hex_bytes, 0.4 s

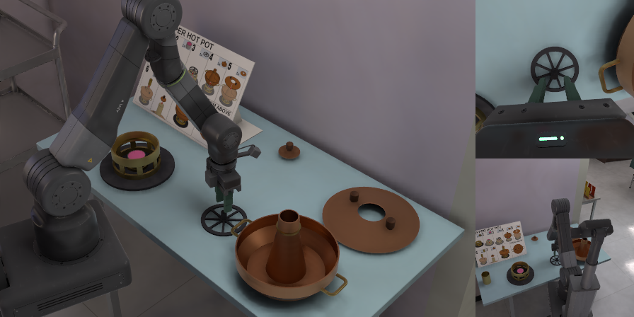R -39 1198 1354, 0 100 0, 46 0 -89, 36. Base. Camera 1262, 0 61 79, 100 0 0

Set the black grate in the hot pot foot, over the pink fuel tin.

8017FD9987F380F7FFABE800800800
